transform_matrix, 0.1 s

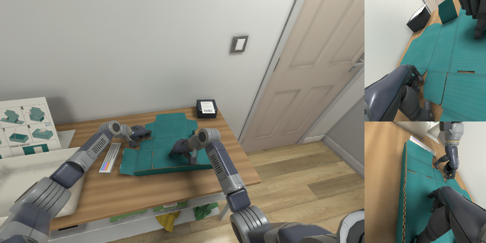R 520 -40 12, 1 0 -100, 49 87 0, 76, tips 15 -15 121, 14 107 123, 6 44 74, -10 40 66, -22 39 60. L 657 156 -2, 8 -1 -100, -68 73 -6, 29, tips 14 -17 107, 16 -78 107, 6 -44 75, -10 -40 66, -21 -39 60. Base. Camera 114 -6 658, 72 -7 -69, -10 -99 0
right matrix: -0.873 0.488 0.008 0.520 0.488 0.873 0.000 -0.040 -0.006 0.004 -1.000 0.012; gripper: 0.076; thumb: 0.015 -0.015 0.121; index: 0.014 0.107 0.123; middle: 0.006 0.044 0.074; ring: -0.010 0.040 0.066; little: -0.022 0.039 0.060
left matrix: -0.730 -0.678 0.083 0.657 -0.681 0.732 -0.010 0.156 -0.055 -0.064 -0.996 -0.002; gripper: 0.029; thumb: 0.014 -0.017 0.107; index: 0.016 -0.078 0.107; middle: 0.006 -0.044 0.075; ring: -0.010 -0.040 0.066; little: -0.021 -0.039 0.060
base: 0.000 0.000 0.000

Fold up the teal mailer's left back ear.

right matrix: -0.878 0.479 0.004 0.518 0.479 0.878 0.010 -0.038 0.001 0.010 -1.000 0.003; gripper: 0.061; thumb: 0.014 -0.007 0.123; index: 0.019 0.110 0.122; little: -0.021 0.039 0.060
left matrix: -0.730 -0.679 0.079 0.655 -0.682 0.731 -0.018 0.149 -0.046 -0.067 -0.997 -0.004; gripper: 0.028; thumb: 0.023 -0.019 0.106; index: 0.016 -0.077 0.108; little: -0.021 -0.039 0.059
base: 0.000 0.000 0.001
